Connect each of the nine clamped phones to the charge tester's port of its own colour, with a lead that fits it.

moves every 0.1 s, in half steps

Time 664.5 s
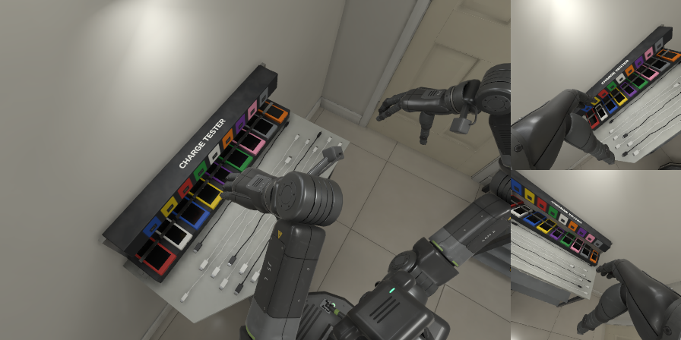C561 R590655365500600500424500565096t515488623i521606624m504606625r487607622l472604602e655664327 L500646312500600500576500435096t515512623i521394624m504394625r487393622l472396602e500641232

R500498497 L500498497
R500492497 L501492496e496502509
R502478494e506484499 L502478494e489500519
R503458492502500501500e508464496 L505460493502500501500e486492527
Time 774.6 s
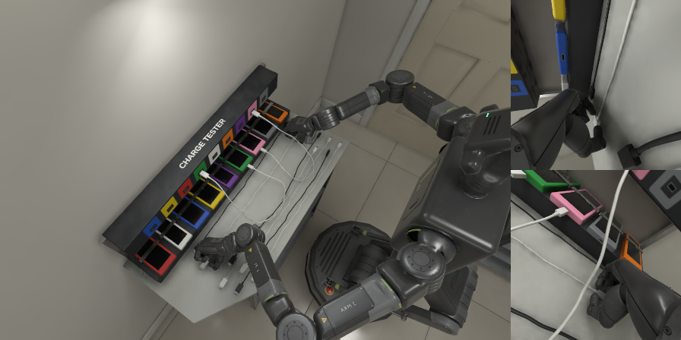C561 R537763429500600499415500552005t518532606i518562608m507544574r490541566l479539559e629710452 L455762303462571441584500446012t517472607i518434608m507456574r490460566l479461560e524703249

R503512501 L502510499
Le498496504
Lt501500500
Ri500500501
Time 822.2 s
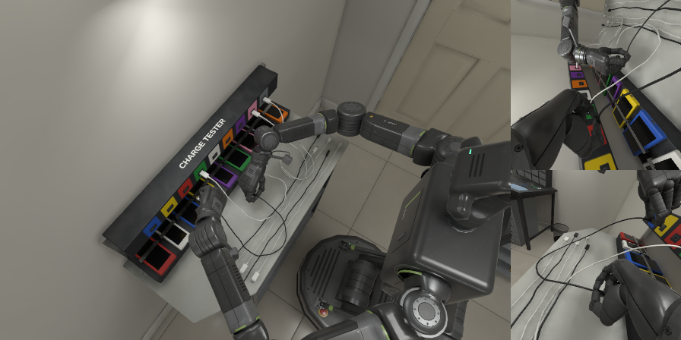C561 R498748357514596474433490427000t517539606i519553609m507544567r490542559l478540554e579709414 L458713339441571540444500417005t517467607i518440608m506455563r490457555l478458551e509686235

L504496500
hold
hold
hold
R491500509501500502500
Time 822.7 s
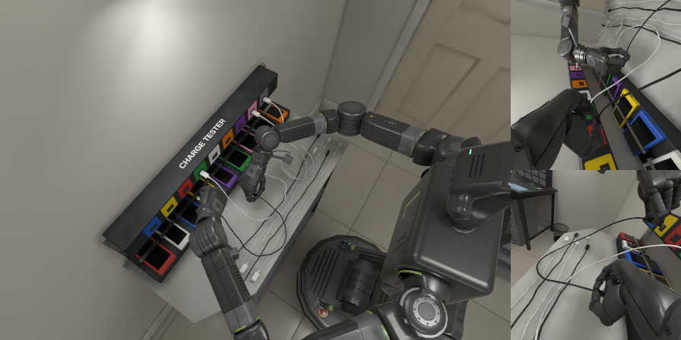C561 R499747357514596474433490427000t517539606i519553609m507544567r490542559l478540554e580709414 L459713339441571540444500417005t517467607i518440608m506455563r490457555l478458551e509686235

R481500516503500505500
R471502522504502507500
R469502523506502508500
R468504525507502510500
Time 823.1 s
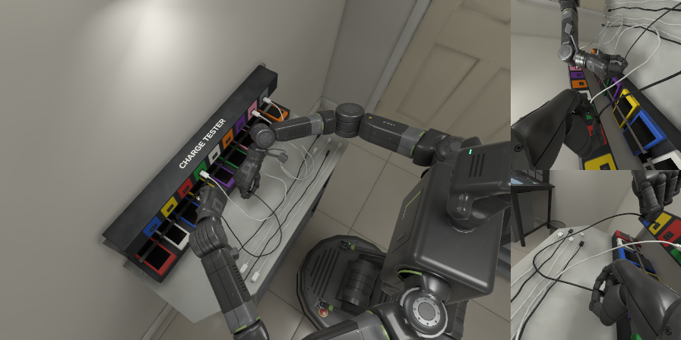C561 R493748361510597477432489427000t517539606i519553609m507544567r490542559l478540554e578708412 L459713339441571540444500417005t517467607i518440608m506455563r490457555l478458551e509686235

R467502523507502510500
R472502521505502509500e486490487
R478500518504502507500
R486500512
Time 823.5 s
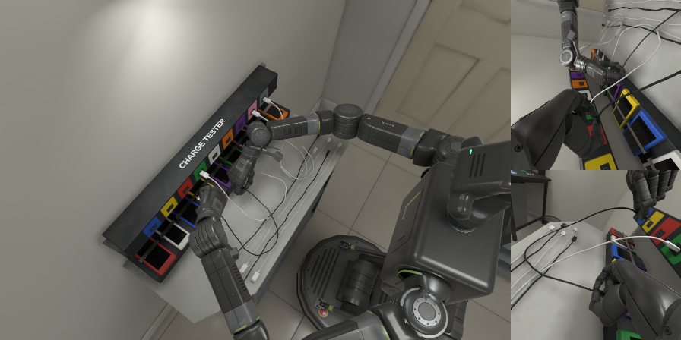C561 R487749365504598480432488427000t517539606i519553609m507544567r490542559l478540554e575707410 L459713339441571540444500417005t517467607i518440608m506455563r490457555l478458551e509686235

R491498509
R493498508
R495496507
R497498504
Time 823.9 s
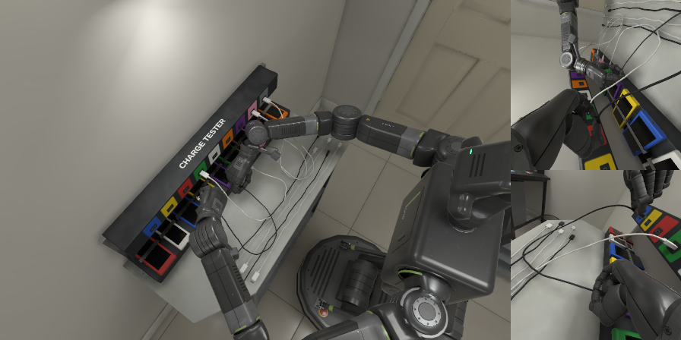C561 R485749366504598480432488427000t517539606i519553609m507544567r490542559l478540554e574706408 L459713339441571540444500417005t517467607i518440608m506455563r490457555l478458551e509686235

hold
Rm500500499r500501499l500501499
Rr500500499
Rm500500501r500499500l500500501
R502498504501500502500m500499502r500499502
R500498504501498502500m500499503r500499503l501499503
R498498505502496504500m500500503
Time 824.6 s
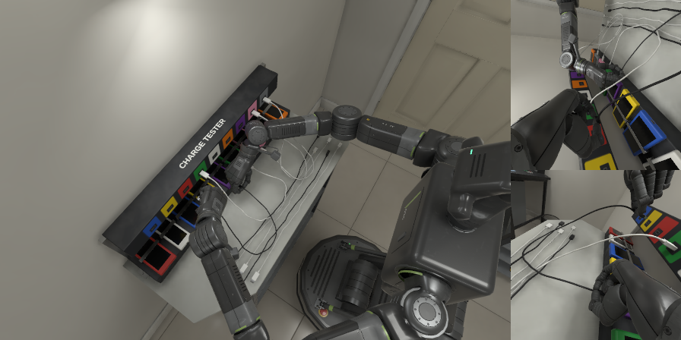C561 R485749366504598481433488427000t518539606i519553609m507544568r490541560l478540555e574706408 L459713339441571540444500417005t517467607i518440608m506455563r490457555l478458551e509686235

R496496506502496504500r500500502
R496496506502496504500t500505497
R497496508502496504500t500505498
R496498509
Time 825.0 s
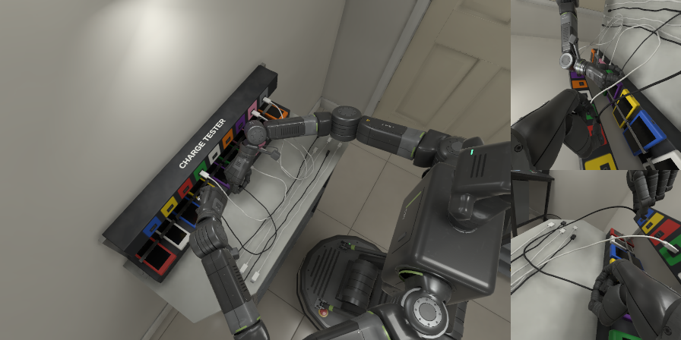C561 R485749367503598482435488425000t518539606i519553609m507544570r490541562l479540556e573706407 L459713339441571540444500417005t517467607i518440608m506455563r490457555l478458551e509686235

R494498510
hold
R496496509
hold
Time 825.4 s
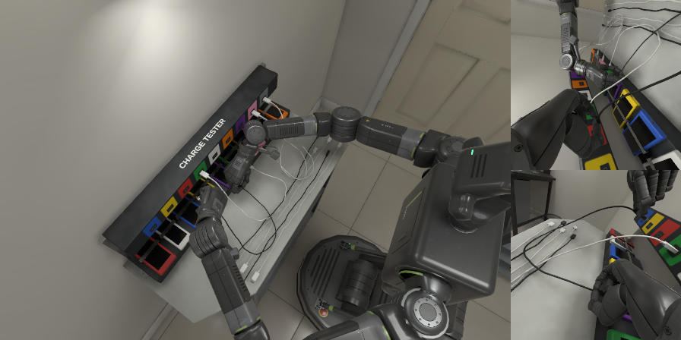C561 R484749367502598482436488424000t519539607i519553609m507544570r490541562l479540556e573706406 L459713339441571540444500417005t517467607i518440608m506455563r490457555l478458551e509686235

R496496509t500506497i501494496
hold
Rt499507496i501492495
hold
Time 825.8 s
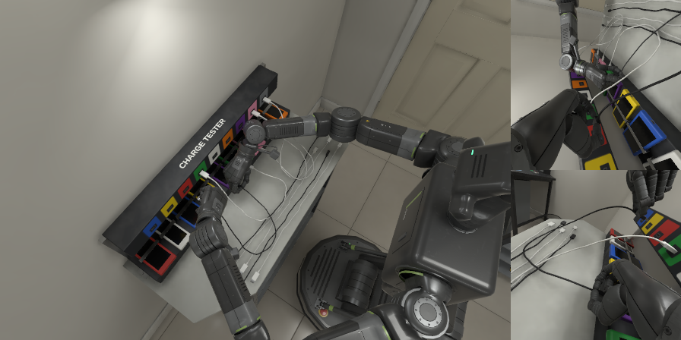C561 R484749367502598482436488424000t520539606i520553609m507544570r490541562l479540556e572706406 L459713339441571540444500417005t517467607i518440608m506455563r490457555l478458551e509686235

Rt499509495i501491494m500500499r500500499
R495498512
R491498513t499510494i501490493
R488498517l500500499
R487498518t499511494i501489493
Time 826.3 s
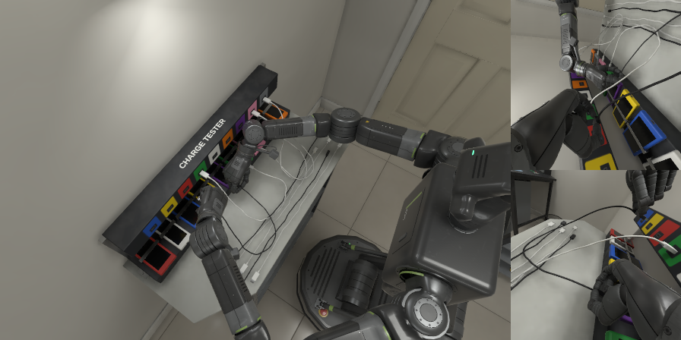C561 R483749367502598482437488424000t520539606i519553609m507544569r490541561l479540556e571706405 L459713339441571540444500417005t517467607i518440608m506455563r490457555l478458551e509686235

hold
R491500518t499512493i502488492m500500499r500500499
hold
Rt500513492i502487491
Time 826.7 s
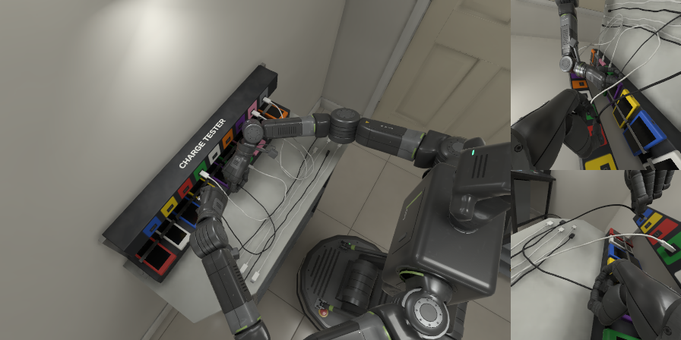C561 R483749368502598482436488424000t520539606i520553609m507544568r490541561l479540555e571705404 L459713339441571540444500417005t517467607i518440608m506455563r490457555l478458551e509686236

hold
R496498509t499512493i501488492
R500498504500500500500t499503498i501497496m500500502r500500502l500500502
R503498501t498494501i499508499m500499505l500499504
R504498498t498490500i498512499m499500506
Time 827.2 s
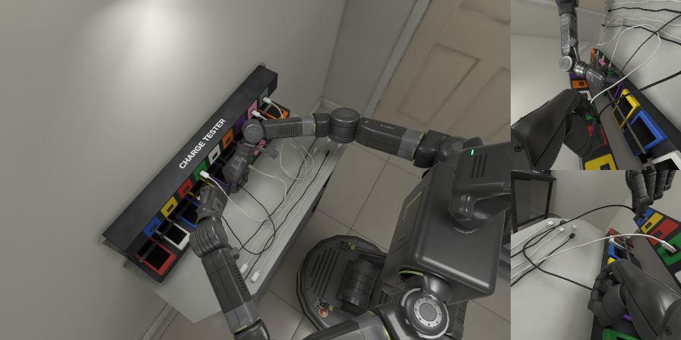C561 R483749368502598482437488424000t520538606i520554608m507544570r490541562l478540557e571706404 L459713339441571540444500417005t517467607i518440608m506455563r490457555l478458551e509686236

R505488497497500499500t498488501i498513500r500500502
R511472495t498491500i498507500m500500502l501500501 L506496499
R528452488t499497500i499502500r500500502 L512494505
R549442477t500501500r500500502 L517494516
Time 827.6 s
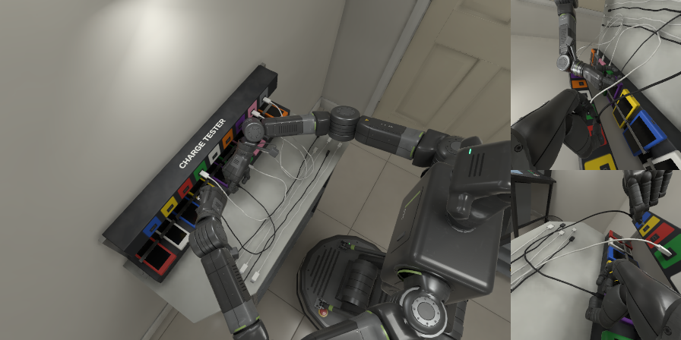C561 R484745367503598481437487424013t517527607i517566608m506544574r490541564l479539559e572705407 L459713340441571540444500417005t517467607i518440608m506455563r490457555l478458551e509686235

R571438468i500499500e542482561 L526496534e494488519
R586440465 L534496550
R593444480502498499500 L544496561498500501500
R598448504503498501500 L551494569
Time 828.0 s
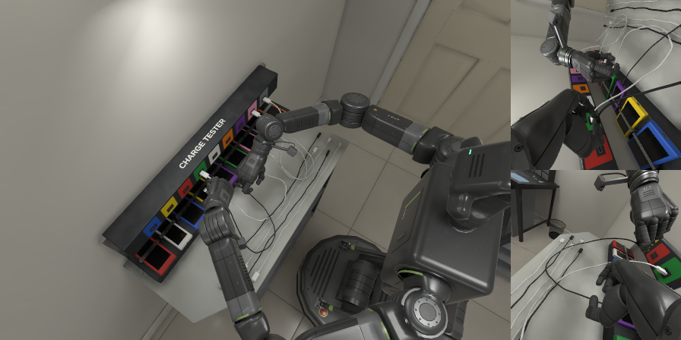C561 R498734361502598482437488424011t518529607i517566608m506543574r490541565l479539559e582701419 L464713347441571539444500417005t517467607i518440608m506455563r490457555l478458551e508684239

R595458537504496500500 L556494575
R585470567505496502500 L560494577499500498500e491476556
R577480586507496501500 L560496579
R572484593507496501500 L558494578
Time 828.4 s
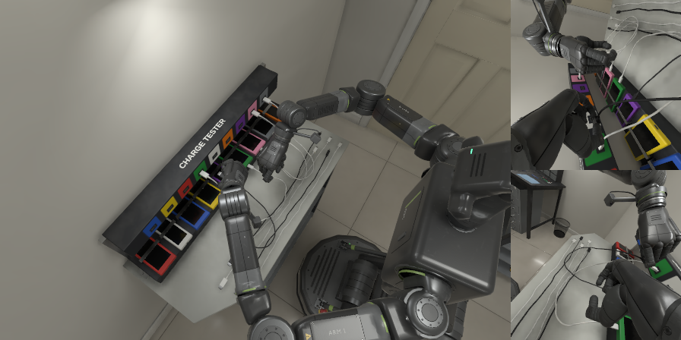C561 R514728371501599486438490422011t518529607i517565608m507543574r490541565l479539559e596699430 L475712362442571539444500417005t517467607i518440608m506455563r490457555l478458551e506679249

R571486592508494498500 L558496578
R569484593507494501500e573488537 L557494577498502501500
R569484591507494501500e575484533 L554496576e500480572
R569484593507496501500e578486530 L552500577
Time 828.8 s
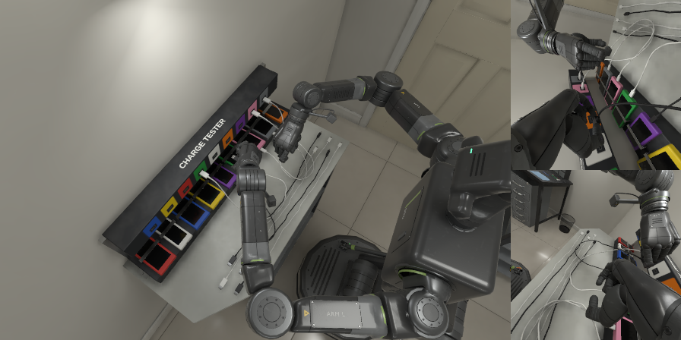C561 R528726389501600491441493419011t518529607i517565608m507543574r490541565l479539559e611697437 L485712377442572538444499417005t517467607i518440608m506455563r490457555l478458551e506677262

R569484591509496500500e573484524 L550500580
R569486591509496500500 L546506582
R564486586509496500500 L540510583500500500500
R560486579507496501500 L533512582
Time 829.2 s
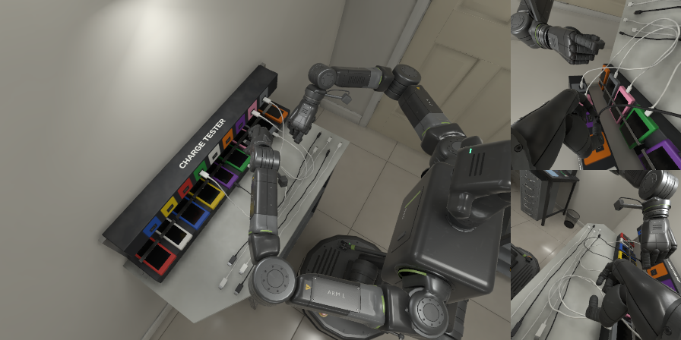C561 R540723407500600496443497418011t518529607i517565608m507543574r490541565l479539559e625695441 L494713393442572538444498417005t517467607i518440608m506455563r490457555l478458551e507675278

R551488564506496499500 L517512574
R537490546504496500500 L496510563500500500500t501495497
R523492527 L478506545i501505498e517514552
R510496511 L474502529e514512536
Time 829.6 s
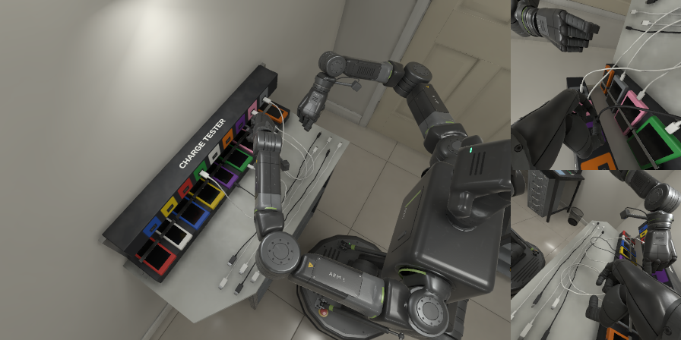C561 R548722417500600499445499416011t518529607i517565608m507543574r490541565l479539559e632694442 L494715406442573537444498417005t517467606i518440608m506455563r490457555l478458551e511678291

L479500515e509508522
Lt500495498e505502511
hold
hold
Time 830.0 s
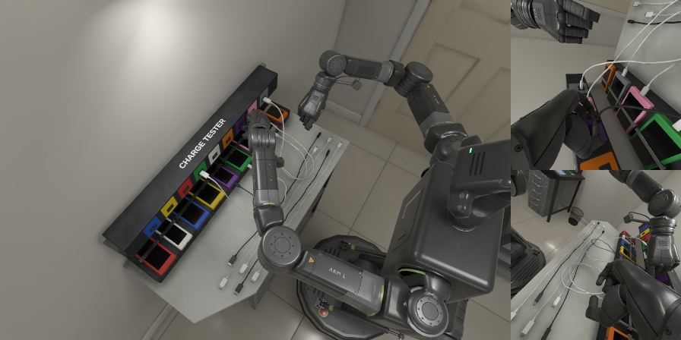C561 R548722418500600499445499416011t518529607i517565608m507543574r490541565l479539559e633693442 L491716408442572538444498417005t517467606i518440608m506455563r490457555l478458551e512678294

hold
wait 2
R500496496 L500496496
R499496494 L499496494
L499496494
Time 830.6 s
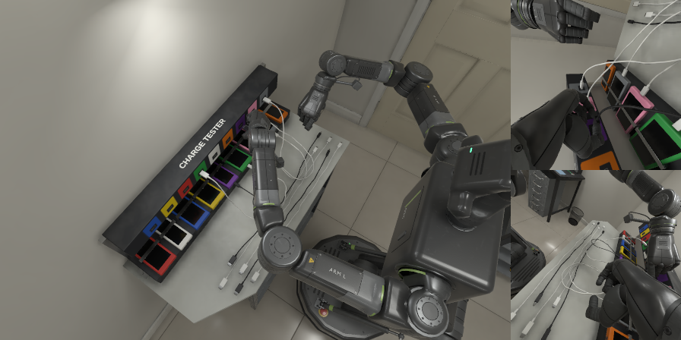C561 R548722417500600499445499416011t518529607i517565608m507543574r490541565l479539559e633693442 L491716408442572538444498417005t517467606i518440608m506455563r490457555l478458551e512678293

R500498496
hold
hold
L497498499
L496498502500498500500
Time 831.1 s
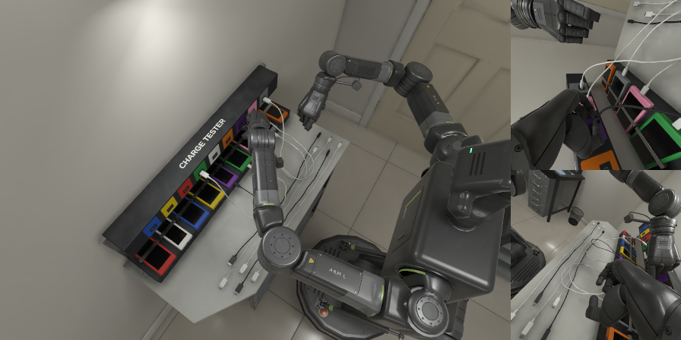C561 R548722417500600499445499416011t518529607i517565608m507543574r490541565l479539559e632693442 L491716408442572538444498417005t517467606i518440608m506455563r490457555l478458551e512678293

L495498503
L493498504
L492498502
L494498501
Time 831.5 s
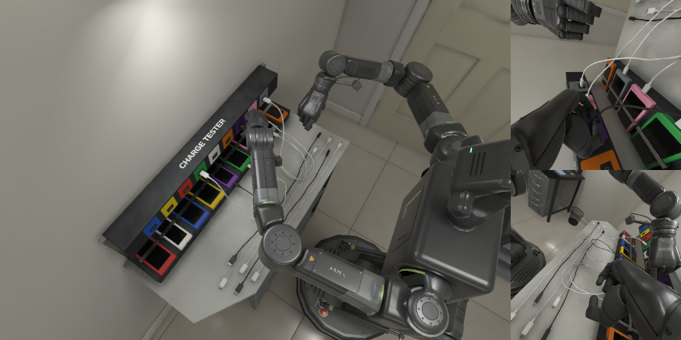C561 R548722417500600499445499416011t518529607i517565608m507543574r490541565l479539559e632693442 L489716409442572537444498417005t517467606i518440608m506455563r490457555l478458551e513679295

hold
L497498499i501506497
Lt500494497i501507496
Lt500493497i501508496
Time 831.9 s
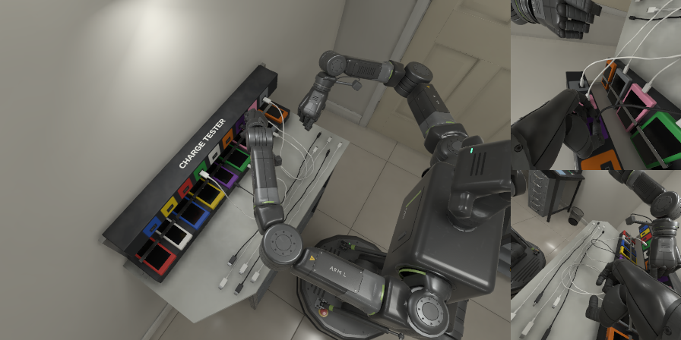C561 R548722417500600499445499416011t518529607i517565608m507543574r490541565l479539559e632693442 L489716409442572537444498417005t517467606i518440608m506455563r490457555l478458551e513679295

Lt501491496i502509495
Lt501490495i502510495
Lt501488494i502511494
L497498499t501482490i503517489m500500501r500500501l500500501
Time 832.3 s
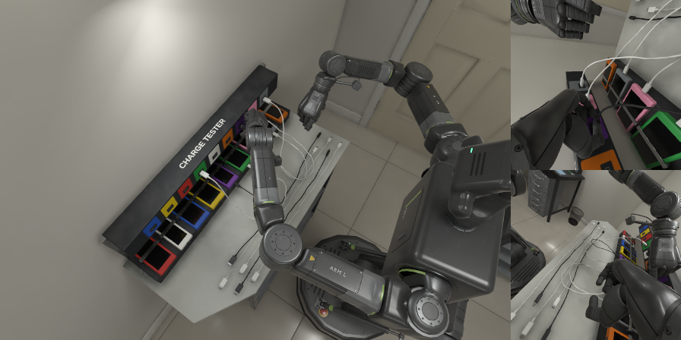C561 R548722417500600499445499416011t518529607i517565608m507543574r490541565l479539559e632693442 L489716409442572537444498417005t518467606i518440608m506455563r490457555l478458551e513679295

L497498499501502502500t502479488i504519487
L496498500i504520487
L496500500m500500499
L494500501r500500499l501500499
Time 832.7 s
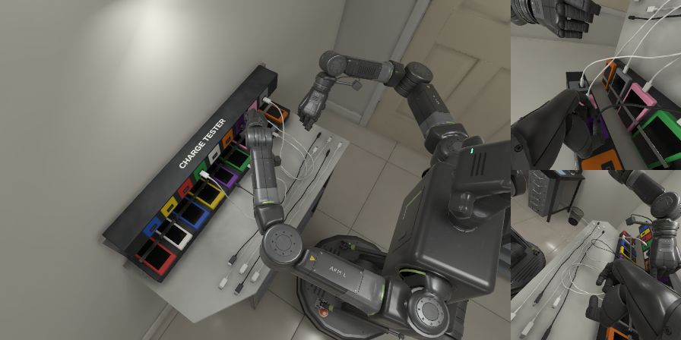C561 R548722417500600499445499416011t518529607i517565608m507543574r490541565l479539559e632693442 L489716409442572538444498417004t518467606i519440608m506455563r490457557l478458552e513680295

L492500502500502500500
L490500503
hold
L490500503
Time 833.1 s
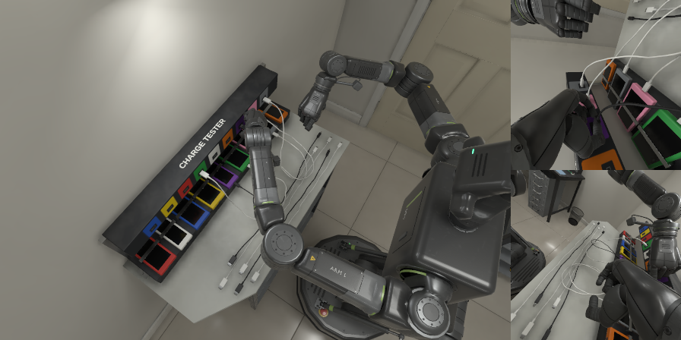C561 R548722417500600499445499416011t518529607i517565608m507543574r490541565l479539559e632693442 L489716409442572538443498418004t518467606i519441608m506455562r490457556l478458551e513680296

L488500504
hold
L488502504502500499500
hold
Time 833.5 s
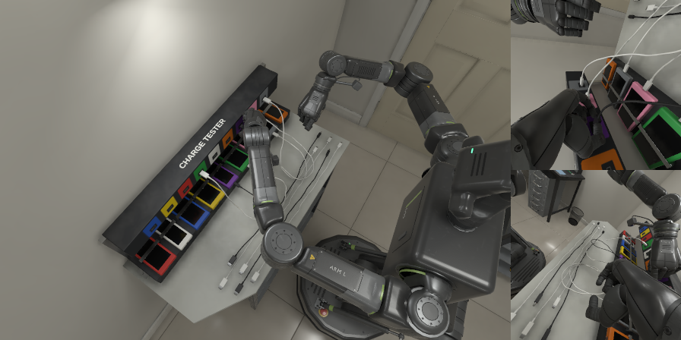C561 R548722417500600499445499416011t518529607i517565608m507543574r490541565l479539559e632693442 L488716410442572539443498418004t519467607i519441608m506455562r490457556l478458551e513681297

hold
hold
L497496499500500500500
Lt501477486
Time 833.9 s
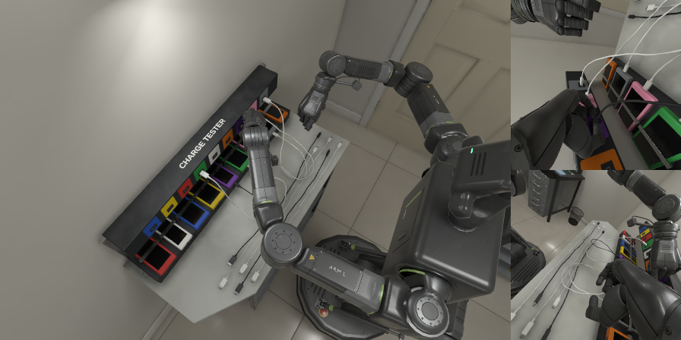C561 R548722417500600499445499416011t518529607i517565608m507543574r490541565l479539559e632693442 L488716410443572539442498418004t519467607i519441608m506455562r490457556l478458551e513681297

Lt501475484i504522485
L497496499i504522484
hold
L497494499
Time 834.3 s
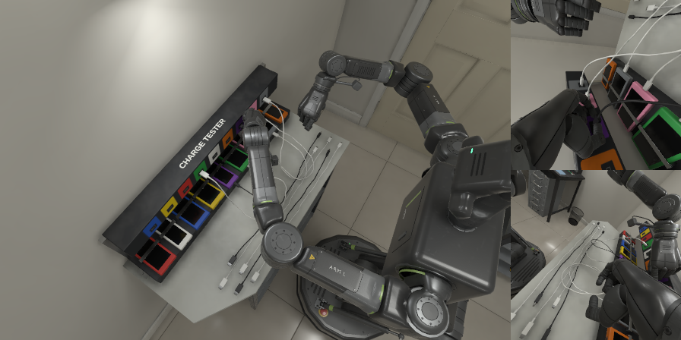C561 R548722417500600499445499416011t518529607i517565608m507543574r490541565l479539559e632693442 L488716410443572539442498418004t519467607i519441608m506455562r490457556l478458551e513681297

L496494500
hold
L494494501
hold
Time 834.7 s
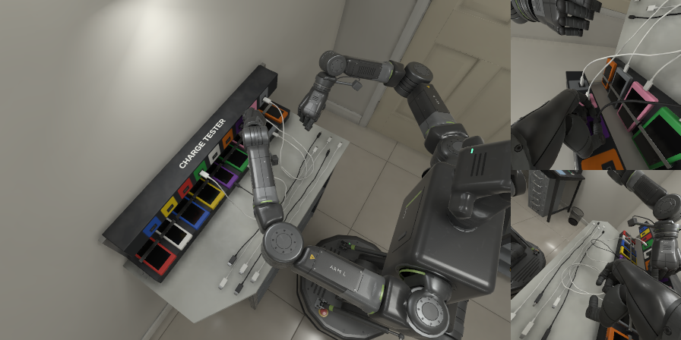C561 R548722417500600499445499416011t518529607i517565608m507543574r490541565l479539559e632693442 L488716410443572539442498418004t519467607i519441608m506455562r490457556l478458551e513681297

hold
hold
L494496501499500503500
L494496501496500505500
L493496499494500505500
